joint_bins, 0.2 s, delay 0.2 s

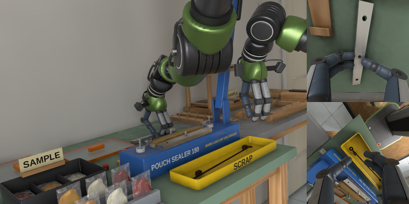R joints -30 -21 140 -34 -96 -130, 333 -146 102, 0 0 -100, -87 50 0, 28, tips 0 -23 145, 12 22 146, -12 22 146. L joints -32 38 49 -27 -52 -138, 670 -97 4, 4 0 -100, 100 1 4, 13, tips 0 15 128, 12 -14 130, -12 -14 130. Torso joints 608. Base. Camera -113 570 292, 75 -64 -17, -66 -75 -9

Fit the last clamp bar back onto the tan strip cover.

128 128 128 128 128 128 58 128 128 128 128 128 128 128 128 128 128 127 134 129 124 126 0 128 128 128 128 128 128 128 128 128 128 128 128 128
